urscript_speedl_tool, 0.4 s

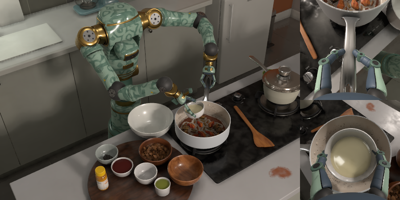R 134 1064 1249, 72 68 -12, -17 0 -99, 79, tips 0 -45 97, 0 45 97. L 211 1104 1451, -13 82 -56, -98 0 22, 12, tips 0 10 95, 0 -13 96. Camera 1236, -3 63 78, 100 5 0

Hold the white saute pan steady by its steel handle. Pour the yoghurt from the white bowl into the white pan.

speedl(in_tool([-0.001, -0.001, 0.000, 0.00, 0.09, 0.00]), a=5) # right
rq_move(59) # right
set_thumb([0.000, 0.000, 0.000]) # right
set_index([0.000, 0.000, 0.000]) # right
speedl(in_tool([0.000, 0.000, 0.000, 0.00, 0.00, 0.00]), a=5) # left
rq_move(255) # left
set_thumb([0.000, 0.000, 0.000]) # left
set_index([0.000, 0.000, 0.000]) # left
